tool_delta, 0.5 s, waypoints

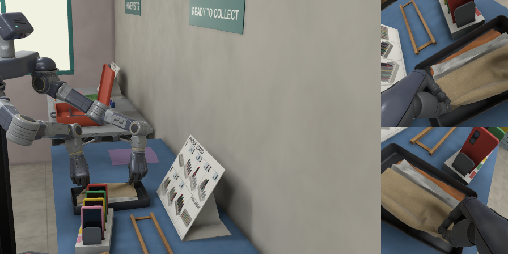R -412 758 1665, 7 93 35, 31 32 -90, 0, tips 6 45 123, 18 47 124, 6 45 65, -10 42 58, -22 41 53. L -236 759 1716, -26 93 25, -30 -32 90, 0, tips 13 -38 126, 17 -51 125, 6 -45 64, -10 -43 57, -22 -41 51. Base. Camera 820, 1 28 96, 100 -4 0

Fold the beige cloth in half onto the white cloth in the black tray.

R498513510t509506499i501495498m500500500r500500499l500500500 L499488510500500500501t503484496i502511496m500500500r500500500l501500500 B500500500
